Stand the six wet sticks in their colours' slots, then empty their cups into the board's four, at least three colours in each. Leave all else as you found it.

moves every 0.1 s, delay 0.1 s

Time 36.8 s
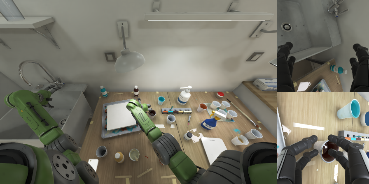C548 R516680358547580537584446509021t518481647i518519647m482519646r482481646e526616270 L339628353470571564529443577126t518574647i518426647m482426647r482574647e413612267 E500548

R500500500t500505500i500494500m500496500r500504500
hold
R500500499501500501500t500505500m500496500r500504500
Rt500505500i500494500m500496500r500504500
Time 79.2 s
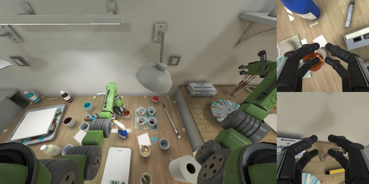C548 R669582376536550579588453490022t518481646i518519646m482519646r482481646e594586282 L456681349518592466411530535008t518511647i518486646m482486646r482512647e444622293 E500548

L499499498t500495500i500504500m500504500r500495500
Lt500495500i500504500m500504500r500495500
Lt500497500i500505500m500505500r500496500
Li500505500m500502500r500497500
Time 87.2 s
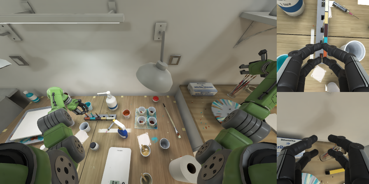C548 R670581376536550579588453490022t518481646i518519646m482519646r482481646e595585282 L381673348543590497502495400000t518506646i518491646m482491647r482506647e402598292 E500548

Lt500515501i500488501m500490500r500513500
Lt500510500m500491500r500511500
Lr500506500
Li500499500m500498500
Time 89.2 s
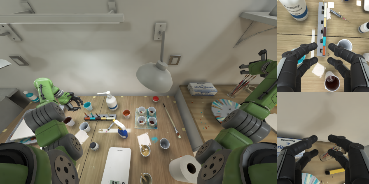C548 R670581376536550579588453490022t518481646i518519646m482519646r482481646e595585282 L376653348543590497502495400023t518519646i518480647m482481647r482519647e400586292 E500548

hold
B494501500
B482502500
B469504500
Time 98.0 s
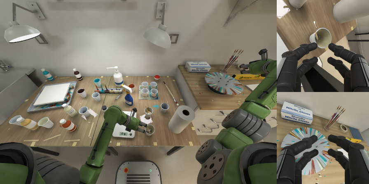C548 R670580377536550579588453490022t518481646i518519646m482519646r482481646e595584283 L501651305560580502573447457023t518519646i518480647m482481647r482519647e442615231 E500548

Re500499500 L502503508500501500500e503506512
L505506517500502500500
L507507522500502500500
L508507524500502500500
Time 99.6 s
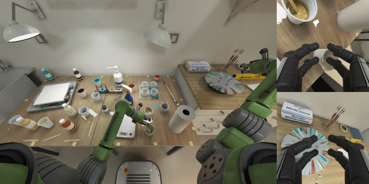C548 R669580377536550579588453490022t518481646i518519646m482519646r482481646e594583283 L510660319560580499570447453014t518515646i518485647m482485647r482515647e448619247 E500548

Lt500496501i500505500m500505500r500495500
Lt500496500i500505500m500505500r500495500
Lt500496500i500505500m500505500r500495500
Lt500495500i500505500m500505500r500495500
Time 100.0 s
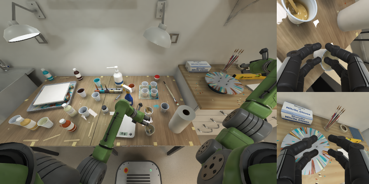C548 R669580377536550579588453490022t518481646i518519646m482519646r482481646e594583283 L510660319560580499570447453004t518511647i518490647m482491647r482509647e448619247 E500548

Lt500495500i500505500m500505500r500495500
Lt500495500m500501500r500500499
Lt500498498i500504497m500506497r500494497
Lt500498498i500505497
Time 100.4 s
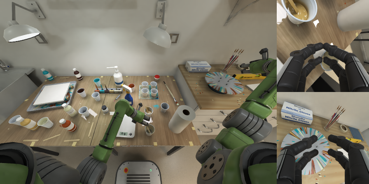C548 R670580377536550579588453490022t518481646i518519646m482519646r482481646e594583283 L510660319560580499570447453000t518507647i518493648m482492648r482508647e448619247 E500548

hold
hold
hold
hold
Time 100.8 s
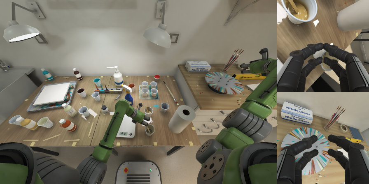C548 R669580377536550579588453490022t518481646i518519646m482519646r482481646e594583283 L510660319560580499570447453000t518507646i518494646m482493647r482508647e448619247 E500548

hold
hold
hold
hold
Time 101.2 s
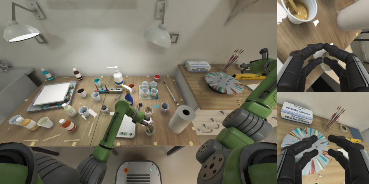C548 R669580377536550579588453490022t518481646i518519646m482519646r482481646e594583283 L510660319560580499570447453000t518507646i518494646m482493647r482508647e448619247 E500548

hold
hold
hold
hold
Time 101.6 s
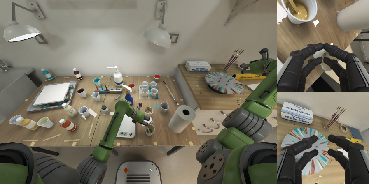C548 R669580377536550579588453490022t518481646i518519646m482519646r482481646e594583283 L510660319560580499570447453000t518507646i518494646m482493647r482508647e448619247 E500548

L500489499
L500479499
L499472499
L499468499
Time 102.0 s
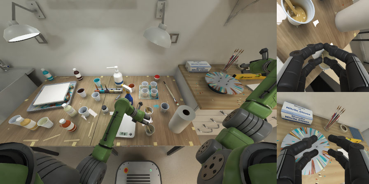C548 R670580377536550579588453490022t518481646i518519646m482519646r482481646e594583283 L510654319560580499571447453000t518507646i518494646m482493647r482508647e448616248 E500548

L499461499
L496455501502501499500
L486455508510505497500
L475458515517508496500
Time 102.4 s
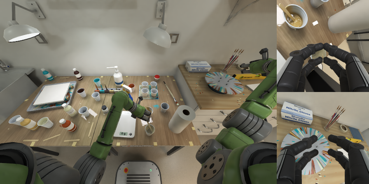C548 R669580377536550579588453490022t518481646i518519646m482519646r482481646e594583283 L509637320561580501569448450000t518507646i518494646m482493647r482508647e448611250 E500548

L469464520522510496500
L467472521523511497500
L470481519520509498500
L474487517518507500500
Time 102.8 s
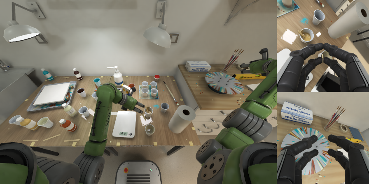C548 R669580377536550579588453490022t518481646i518519646m482519646r482481646e595583283 L496622329566574516558464427000t518507646i518494646m482493647r482508647e446611251 E500548

L475491516517507502500
L473493517517507504500
L465495523519508507500
L458495529520510510500
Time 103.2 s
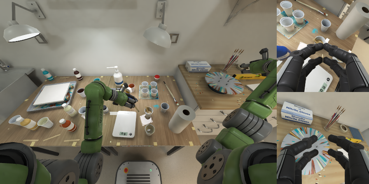C548 R670580377536550579588453490022t518481646i518519646m482519646r482481646e594583283 L482619339565571529549491413000t518507646i518494646m482493647r482508647e444613255 E500548

L458497529516510512500
L464499525511508512500
L472500519507506510500
L478501514503505508500
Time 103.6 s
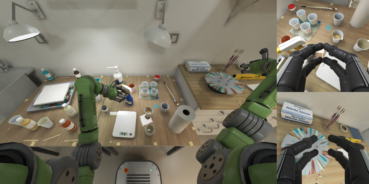C548 R670580377536550579588453490022t518481646i518519646m482519646r482481646e595583283 L468618350558574534537513408000t518507646i518494646m482493647r482508647e441611264 E500548

L476502516501506508500
L472504519500507509500
L474506518499506509500
L478507516498505507500
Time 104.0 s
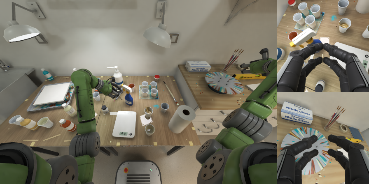C548 R670580377536550579588453490022t518481646i518519646m482519646r482481646e595583283 L457620357552580529526518405000t518507646i518494646m482493647r482508647e438606274 E500548

L478510516496506507500
L475514517495507507500
L474521518493508506500
L474527519492508504500
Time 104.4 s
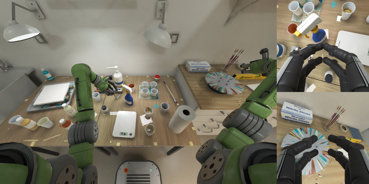C548 R670580376536550579588453490022t518481646i518519646m482519646r482481646e595583283 L447626365546587518514513402000t518507646i518494646m482493647r482508647e434601286 E500548

L476529517493507504500
L478527514494506503500
L484520510495505502500
L490513506497503502500
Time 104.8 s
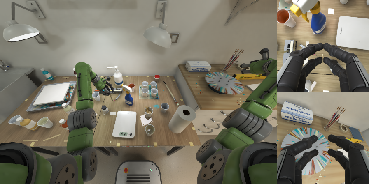C548 R670580376536550579588453490022t518481646i518519646m482519646r482481646e595583282 L437638372543590501502501400000t518507646i518494646m482493647r482508647e429597297 E500548

L495506502
L498502500
hold
hold
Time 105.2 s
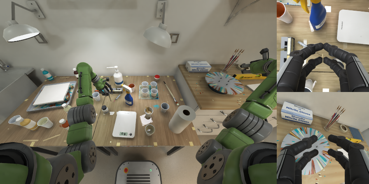C548 R670580376536550579588453490022t518481646i518519646m482519646r482481646e595583282 L436640373542591500501500400000t518507646i518494646m482493647r482508647e429597299 E500548

hold
hold
B506501500
B517503500
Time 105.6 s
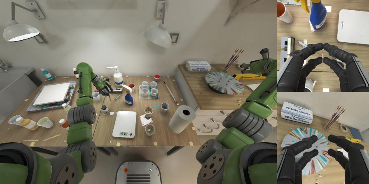C548 R670579376536550579588453490022t518481646i518519646m482519646r482481646e595583283 L436640373542591501501500400000t518507646i518494646m482493647r482508647e429598300 E500548

B528505500
B537506501
B543507501
B546508500
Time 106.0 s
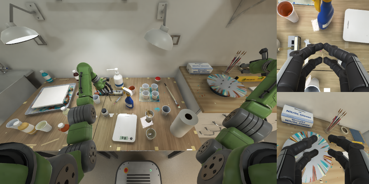C548 R669579377536550579588453490022t518481646i518519646m482519646r482481646e594583286 L436640374542591501501500400000t518507646i518494646m482493647r482508647e428598303 E500548

Lt500498499i500504498 B544508500
L500497496 B538506500
B530505501
B519503500
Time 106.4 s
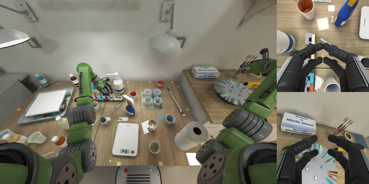C549 R670580376536551578588453490022t518481646i518519646m482519646r482481646e595583282 L436641372542591500501500400000t518507646i518494646m482493647r482508647e429597298 E500548

Lt500498499 B508501500
hold
hold
hold
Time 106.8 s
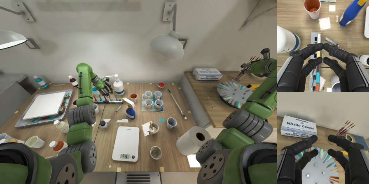C548 R670579375536550579588453490022t518481646i518519646m482519646r482481646e595583281 L436640372542591501501500400000t518507646i518494646m482493647r482508647e429598298 E500548

hold
hold
hold
hold
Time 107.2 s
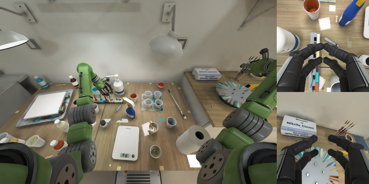C548 R670580376536550579588453490022t518481646i518519646m482519646r482481646e595583282 L436640373542591500501500400000t518507646i518494646m482493647r482508647e429597299 E500548

Li500503499
hold
hold
hold
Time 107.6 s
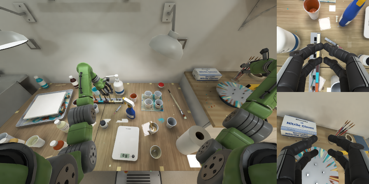C548 R670579376536550579588453490022t518481646i518519646m482519646r482481646e595583282 L436640373542591501501500400000t518507646i518494646m482493647r482508647e429598299 E500548

L511500503
L523499507
L532499510500501500500
L534500511i500504498
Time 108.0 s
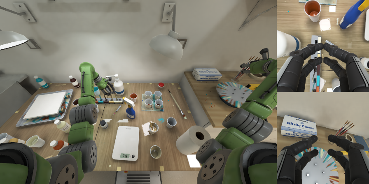C548 R670579376536550579588453490022t518481646i518519646m482519646r482481646e595583282 L443640375542591500501500400000t518507646i518494646m482493647r482508647e433597301 E500548

L527502513
L517506514
L507510510
L502514504500500500500
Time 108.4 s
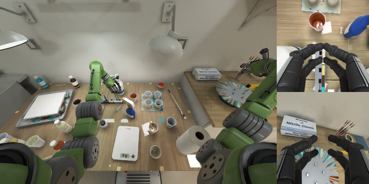C548 R670580376536550579588453490022t518481646i518519646m482519646r482481646e594583282 L453642381542591499500499400000t518507646i518494646m482493647r482508647e436597306 E500548

L499516500
L499515499
L499515499
L499513499
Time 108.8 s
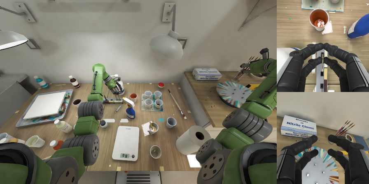C548 R670579376536550579588453490022t518481646i518519646m482519646r482481646e595583282 L453649382542591499500499400000t518507646i518494646m482493647r482508647e437600306 E500548

L499507499
L499502498
hold
hold
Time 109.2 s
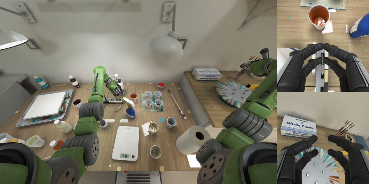C548 R670580376536550579588453490022t518481646i518519646m482519646r482481646e595583282 L453652382542591499500499400000t518507646i518494646m482493647r482508647e437601305 E500548

hold
hold
Lt500499499i500502499m500504498r500495498
Lt500505500i500495500m500497499r500502499
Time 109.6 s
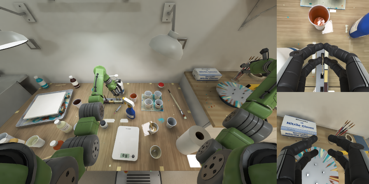C548 R670580376536550579588453490022t518481646i518519646m482519646r482481646e595583282 L453652382542591499500499400000t518508646i518494646m482493647r482508647e437601305 E500548

Lt500510501i500489501m500490500r500509500
Lt500511501i500487501m500488500r500511500
hold
Lt500503500
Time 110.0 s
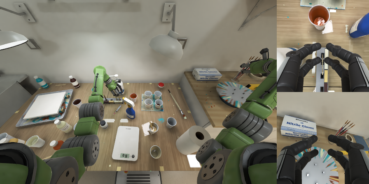C548 R670580376536550579588453490022t518481646i518519646m482519646r482481646e595583282 L453652382542591499500499400017t518517647i518484647m482484646r482515646e437601305 E500548

Lm500498500
hold
hold
hold
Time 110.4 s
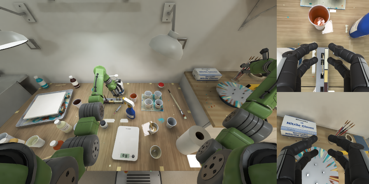C548 R670580376536550579588453490022t518481646i518519646m482519646r482481646e595583282 L453652382542591499500499400022t518519647i518481647m482481646r482519647e437601305 E500548

L495487499
L491473499
L493463496502499499500
L498461492503497499500
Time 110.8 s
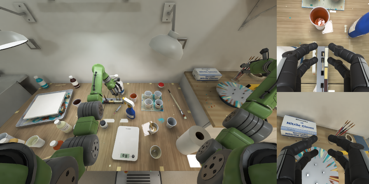C548 R670580376536550579588453490022t518481646i518519646m482519646r482481646e595583282 L451645382542591500500500400022t518519647i518481647m482481646r482519647e435596305 E500548

L506465488505496499500
L513469486506495498500
L517469485506494497500
L519468484507493497500
